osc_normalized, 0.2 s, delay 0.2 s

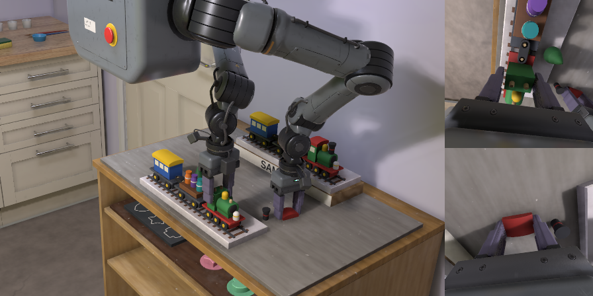R 355 -175 26, 0 0 -100, -98 18 0, 49. L 169 -102 106, 0 0 -100, 100 1 0, 52. Base. Camera -677 -1137 871, 58 70 -43, 78 -62 4

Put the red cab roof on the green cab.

[0.000, 0.001, 0.020, 0.000, 0.000, 0.000, 0.10, 0.002, 0.003, 0.137, 0.000, 0.000, 0.000, -0.12, 0.000, 0.000, 0.000]
